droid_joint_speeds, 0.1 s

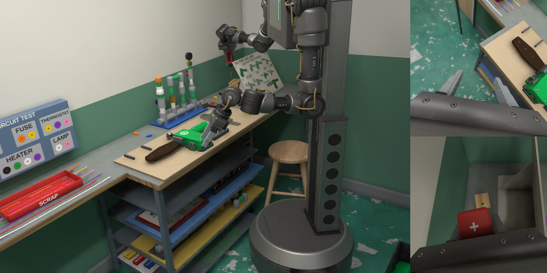R joints -1 41 43 75 3 -92 65, 250 -848 263, -22 -48 -85, -91 42 0, 42. L joints -6 2 10 114 -27 -72 20, 481 290 186, 58 0 -82, 0 -100 0, 70. Torso joints 944. Base. Camera 488 1610 797, -1 -91 -41, -100 4 -8

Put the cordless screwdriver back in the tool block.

[0.12, 0.18, 0.21, -0.60, -0.02, 0.31, -0.11, 0.71, 0.00, -0.01, 0.02, 0.00, -0.02, 0.00, 0.00, 0.37, 0.000, 0.000, 0.000, 0.00]
